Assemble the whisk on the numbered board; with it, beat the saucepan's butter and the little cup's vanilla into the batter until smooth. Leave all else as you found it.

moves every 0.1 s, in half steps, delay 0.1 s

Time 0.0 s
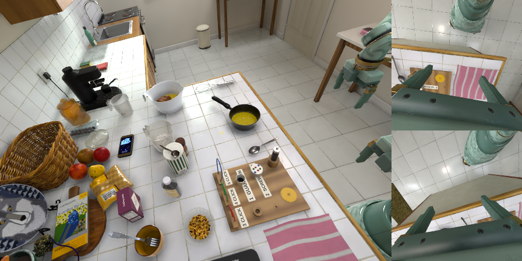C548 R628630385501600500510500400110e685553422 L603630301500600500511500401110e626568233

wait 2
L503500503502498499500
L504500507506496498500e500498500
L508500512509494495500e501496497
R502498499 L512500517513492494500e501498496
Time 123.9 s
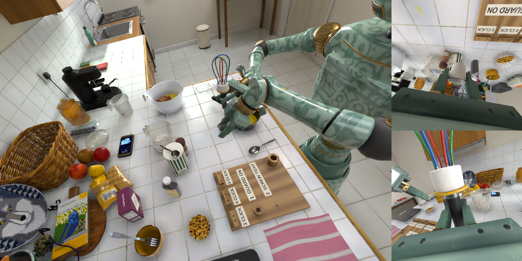C548 R504628409417500444444500583022e578629506 L503630358438579499501500400036e589591309

R437474584500522500500
R454478564500516500500
R472486541500512500500
R487492519
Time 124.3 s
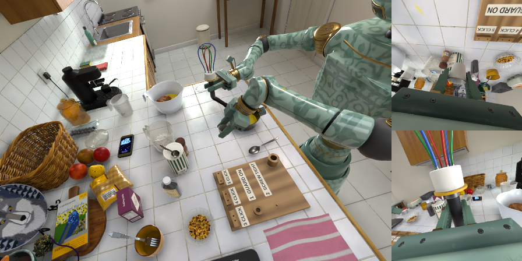C548 R493624423411500455455500589022e580625509 L503630358439579499501500400036e589591309

R497496505
hold
hold
hold
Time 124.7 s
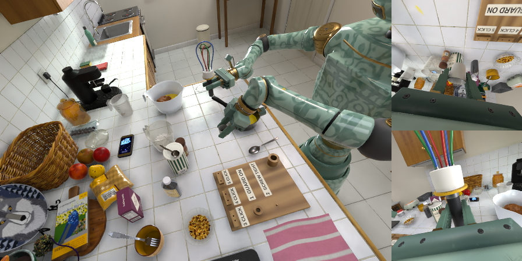C548 R493624423410500456456500590022e580625509 L503630358439579499501500400036e589591309

hold
R504498499
hold
hold
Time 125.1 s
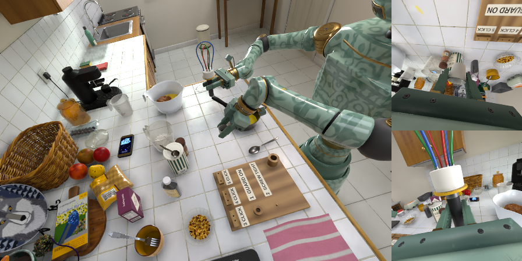C548 R493624423410500455455500590022e580625509 L503630358439579499501500400036e589591309

hold
L500498500 B500499500
B500496500
B499491500
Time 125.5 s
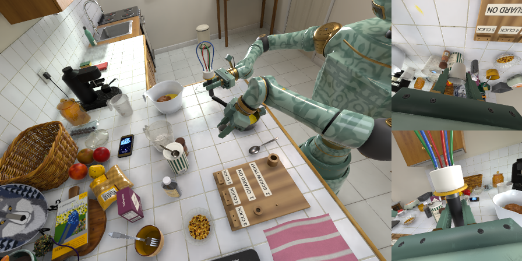C548 R493624423410500456456500590022e580625510 L503630358439579499501500400036e589591309

B499487500
B499482500
B499477500
B498473500
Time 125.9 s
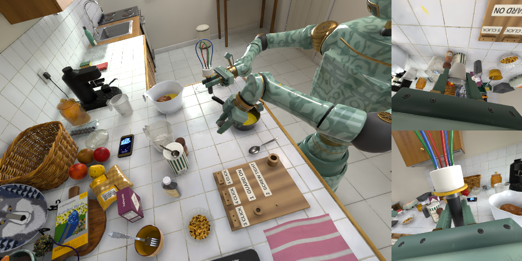C548 R492623431410500455455500590022e578625517 L502630365439579499501500400036e588591316

B498469500
B498465500
B497461501
B497458500
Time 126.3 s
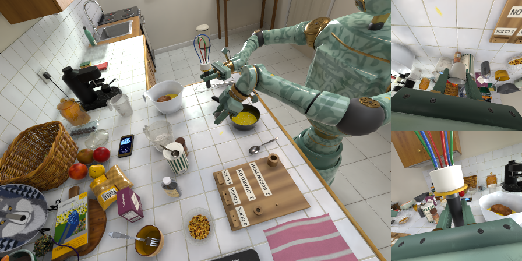C548 R490624445410500455455500590022e576625531 L500630379439579499501500400036e586591331

L503498501 B497455500
B497452500
B497449501
B496446500
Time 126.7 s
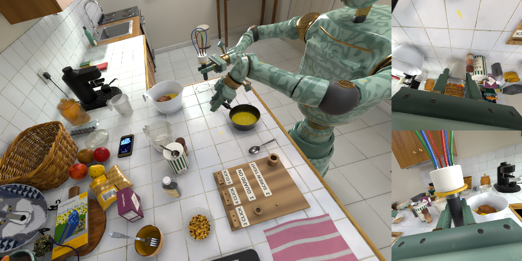C548 R487624464411500455455500589022e573625551 L497630399439579499501500400036e583591350

B496444500
B496443500
B497442500
B496441500
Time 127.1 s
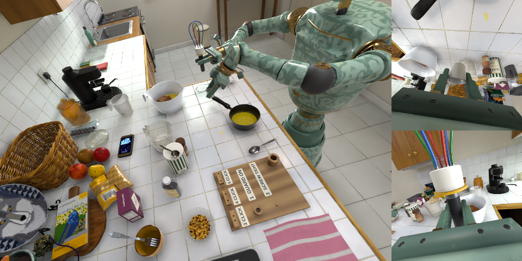C548 R483624488411500455455500589022e570625575 L493630423439579499501500400036e579591374

B496440501
B496440501
B496440500
B496441500
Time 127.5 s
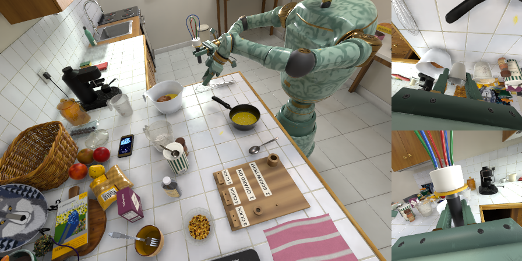C548 R479624513411500455455500589022e566625599 L490630448439579499501500400036e576591399

B496442500
B496443500
B496445500
B497447500
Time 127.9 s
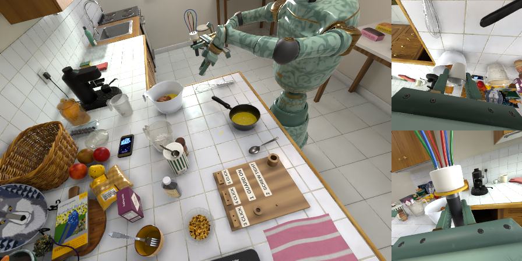C548 R476624537411500455455500589022e562625623 L486630471439579499501500400036e572591422

B497449500
B497452500
B497455501
B497458501
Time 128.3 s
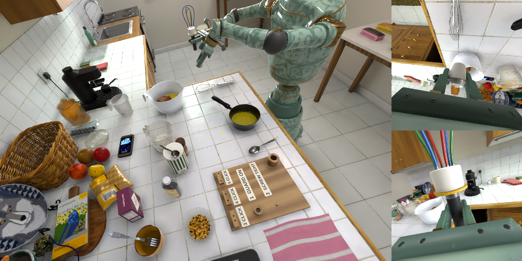C548 R472624557411500455455500589022e559625643 L483630492439579499501500400036e569591443

B497462500
B498465500
B498469500
B498474500
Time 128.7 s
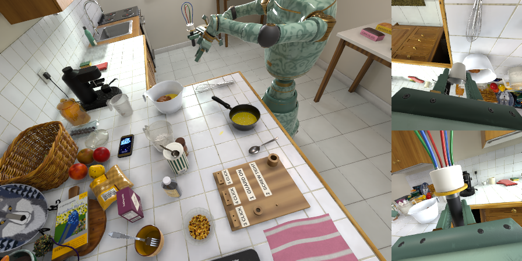C548 R470624572411500455455500589022e556625658 L481630506439579499502500400036e567591457

B499478500
B499482500
B499487500
B499492500
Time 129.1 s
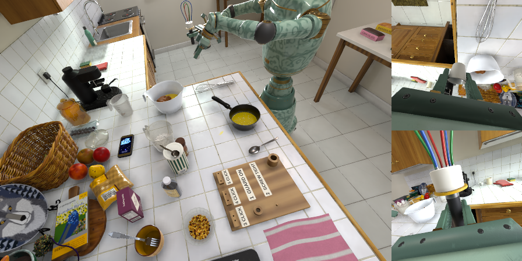C548 R469624580411500455455500589022e555625666 L479630514439579499501500400036e565591465

hold
B500497503
B500495509
B500490516
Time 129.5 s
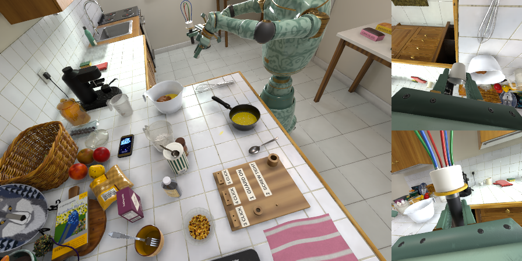C548 R468624579411500454454500589022e554625667 L480630514439579498503500400036e566591466

B501486523
B501481530
B501477537
B501474544
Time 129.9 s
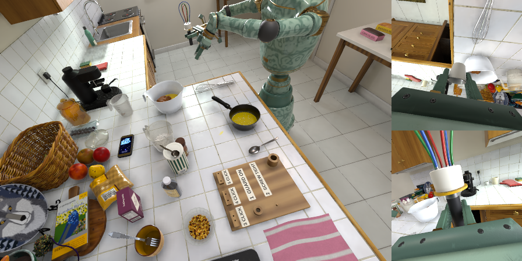C548 R465624572415500447447500585022e543625666 L482630508439579493511500401036e572591468

B501470550
B501466555
B502463560
B503460566
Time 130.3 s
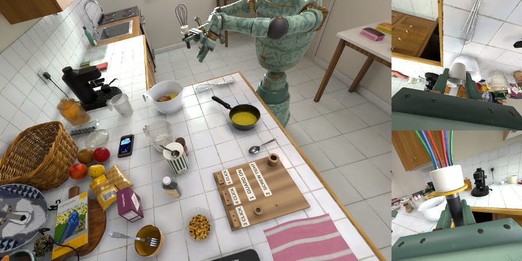C548 R461623558425500434434500575022e523625663 L488630497441579484526500404036e583591471

B503457571
B503455575
B503453578
B504451581
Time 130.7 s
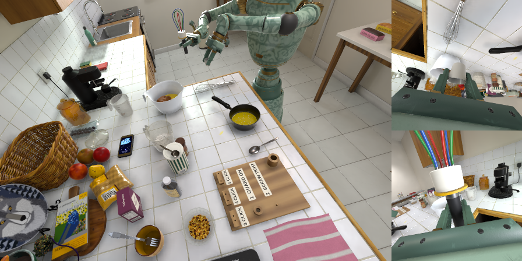C548 R460623538441500420420500559022e497625654 L499630484446579471546500411036e597591479

B504449583
B504448585
B504447587
B504446588
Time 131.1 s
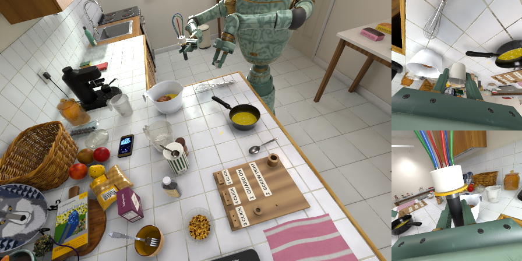C548 R463624515462500407407500538022e471625637 L514630473454579459567500426036e611591492

B504446588
B504447587
B504448586
B504449585
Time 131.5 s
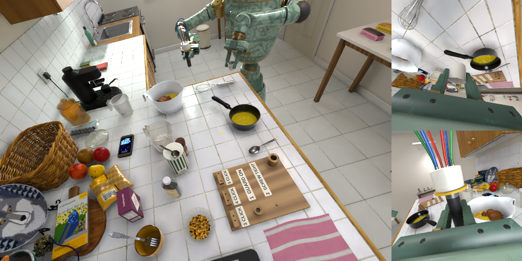C548 R472624493487500401401500513022e449625613 L532630465466579449583500445036e621591509

B504450583
B504451580
B503453576
B503456573
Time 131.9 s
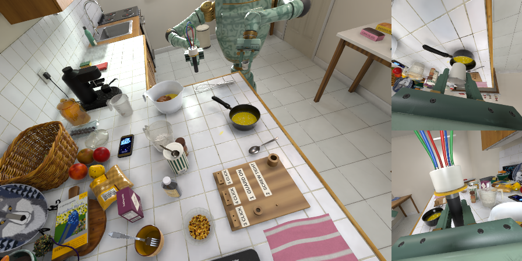C548 R483624473509501400400500491022e435625588 L548630459479579443594500465036e626590524

B501456573
B501456571
B501457567
L472482579 B502461562
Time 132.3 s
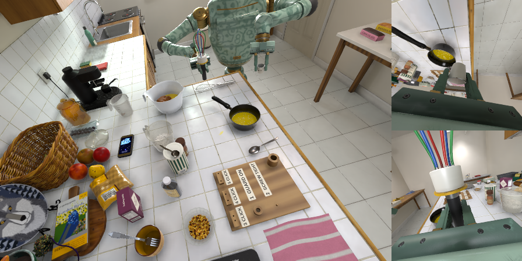C548 R494626460524502403403499476022e424623572 L570629454493579439599500489036e634586541

L446502579 B502465557
L429522566504520501500 B503472545
R539496529499488496500 L420526569506524500500 B503481533
R546484550499486496500e542510454 L421514579 B503487525
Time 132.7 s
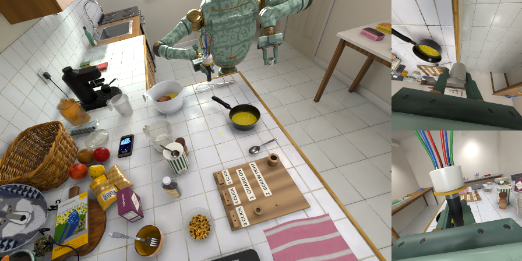C548 R503625453537501407407499463022e419623554 L577629460501579438600498500036e632585553

R548478560499484496500 L429508579503518503500 B502493518
R543482553499484496500 L434512566504516505500 B501496511
R538490544 L439518556
R534488544499488496500 L440514554 B501495494
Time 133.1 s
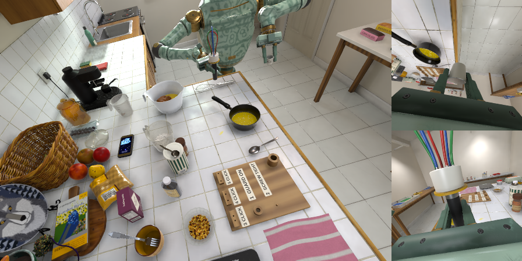C548 R510624454543501410410500457022e419622549 L578630465501579439600499501036e631585555

R532486544 B501486481
L442508553 B501475467
R518492536499488496500 B500464453
B499455441
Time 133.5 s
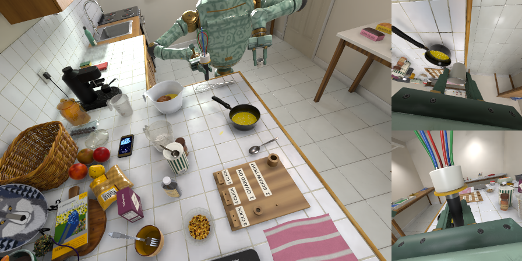C548 R488623456536501407407500464022e404622557 L554630460495579439600500492036e616585545

R526490540 L447508556 B499449432
L453508560 B499445427
R532490533497490497500 B499443424
R535490530 B499444425
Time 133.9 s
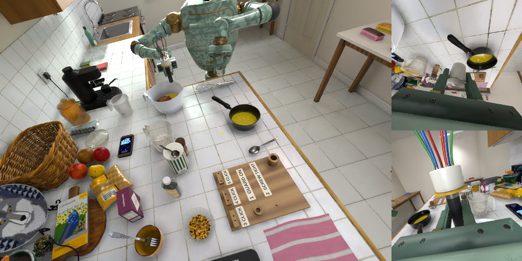C548 R431624466516500401401500484022e370622582 L497630457483579441596499472036e575585526

B499447429
B499452437
L477506565503512503500 B499459447
B500469459
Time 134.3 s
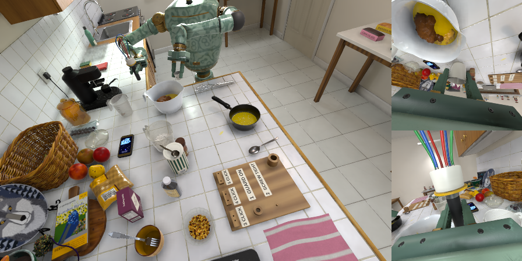C548 R383624485498500400400500502022e345622610 L445630464472579445589499454036e536585517

B500479472
B500491487
hold
hold
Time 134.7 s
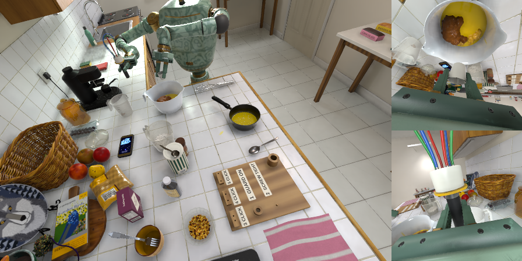C548 R371624492493500400400500507022e340622619 L432629467469579447586500449036e525585516

hold
R536490520
hold
hold
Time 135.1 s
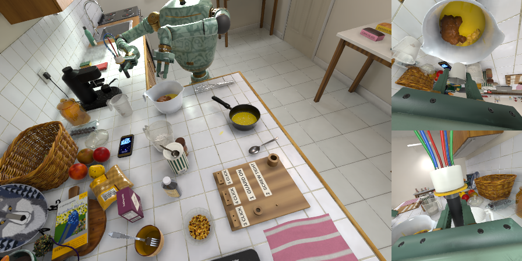C548 R371623492492500400400500508022e340622618 L433629467469579447586500450036e526585516

hold
hold
hold
L479524577509510503500
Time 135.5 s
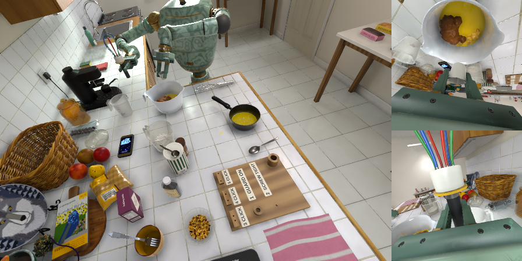C548 R371623492492500400400500508022e340622618 L433629467469579447586500450036e526585516

L476540586518508504500
L470566599532506506500
L465582609542502507500
L463582611546496510500
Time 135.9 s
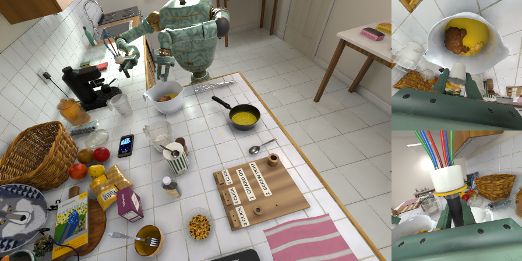C548 R371623492492500400400500508022e340622618 L431638471468585458588510453036e524588516

L465566609546490512500
L467540602543484515500
L468520593539480516500
L469508590535478516500
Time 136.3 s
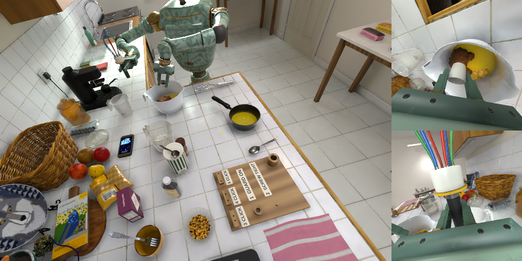C548 R371623492492500400400500508022e340622618 L426650476464591480593532481036e521596515

L471502590532478515500
L472498592530484515500
L472498594527490516500
L473496596523496518500
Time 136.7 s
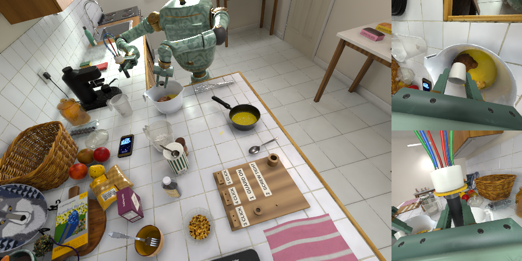C548 R371623492492500400400500508022e340622618 L424650475457590488589544513036e521598514

L473492596521498518500
L474490597521500518500
L474490599521502518500
L472488600519504519500
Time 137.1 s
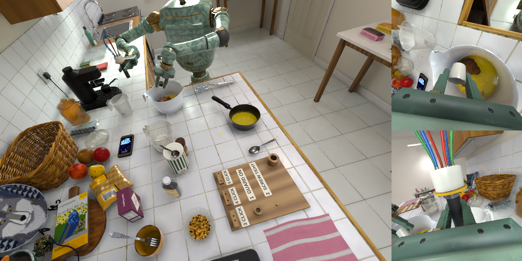C548 R371623492492500400400500508022e340622618 L423649474447584492578552534036e525601514

L471488602520506521500
L474484604518508523500
L474482604517510526500
L474480604518512528500
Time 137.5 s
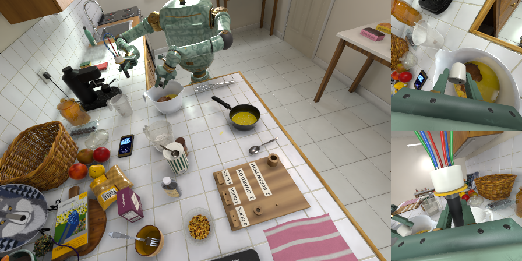C548 R371623492492500400400500508022e340622618 L423648473434575496564559549036e530606513

L474476604518514528500
L474472604516514528500
L472470604514516529500
L472466606513518532500
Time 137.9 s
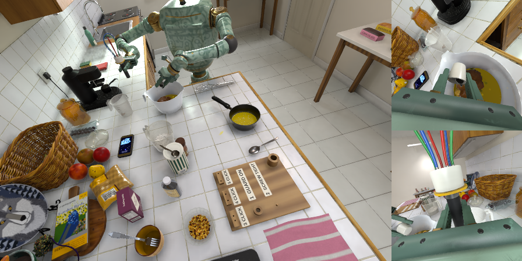C548 R371623492492500400400500508022e340622618 L423647472421561499548563561036e536614514

L474460604510520535500
L474456604510522535500
L474452604510522535500
L474446604505522534500
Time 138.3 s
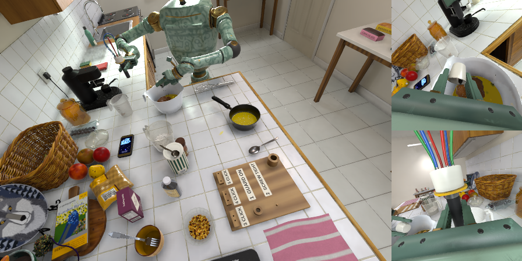C548 R371623492492500400400500508022e340622618 L423645472409542502531564570036e540624516

L474444604503522533500
L471444602501522527500
L471444602496522520500
L471446602492522513500
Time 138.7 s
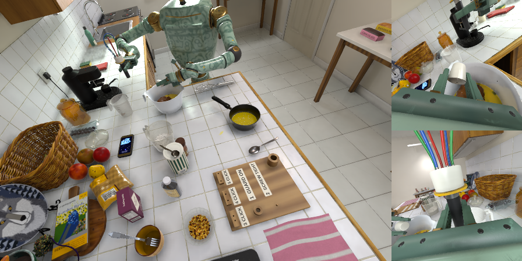C548 R371623492492500400400500508022e340622618 L424643471404528503521563575036e541631519

L472448604491524509500
hold
hold
hold
